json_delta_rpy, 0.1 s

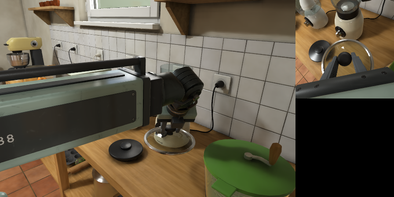R 529 -417 1051, 60 5 -80, 7 -100 0, 40. Camera -91 -348 1396, 93 2 -36, 2 -100 2

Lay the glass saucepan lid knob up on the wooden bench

{"arm": {"position": {"x": 0.2, "y": 0.0, "z": -10.0}, "grip": 0.27}}
